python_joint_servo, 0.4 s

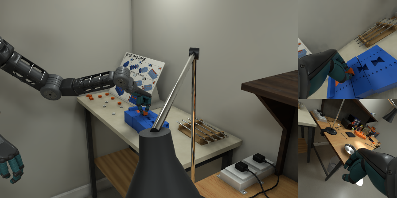R joints 48 38 -64 122 25 -91 71, 487 -88 126, 1 3 -100, 100 -6 1, 18, tips 15 30 124, 23 63 126, 6 63 126, -10 41 66. L joints 28 34 1 75 2 -80 46, 599 592 79, -1 4 -100, -54 -84 -3, 0, tips 16 -36 124, 16 -56 125, 7 -45 63, -10 -43 56. Torso joints 429. Base. Camera 1098 -532 595, -36 87 -34, 92 39 0
right.servo_j([0.832, 0.658, -1.112, 2.126, 0.438, -1.597, 1.245])
right.gripper.move(0.018)
right.move_thumb(0.015, 0.030, 0.124)
right.move_index(0.023, 0.063, 0.126)
right.move_middle(0.006, 0.063, 0.126)
right.move_ring(-0.010, 0.041, 0.066)
left.servo_j([0.488, 0.602, 0.012, 1.309, 0.029, -1.392, 0.802])
left.gripper.move(0.000)
left.move_thumb(0.016, -0.036, 0.124)
left.move_index(0.016, -0.056, 0.125)
left.move_middle(0.007, -0.045, 0.063)
left.move_ring(-0.010, -0.043, 0.056)
torso.move(0.429)
base.move(0.000, 0.000, 0.000)

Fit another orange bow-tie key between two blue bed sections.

right.gripper.move(0.017)
right.move_thumb(0.015, 0.031, 0.125)
right.move_ring(-0.010, 0.040, 0.066)
left.servo_j([0.497, 0.593, 0.004, 1.288, 0.020, -1.378, 0.807])
left.move_thumb(0.019, -0.057, 0.116)
left.move_index(0.020, -0.034, 0.116)
left.move_middle(0.007, -0.045, 0.062)
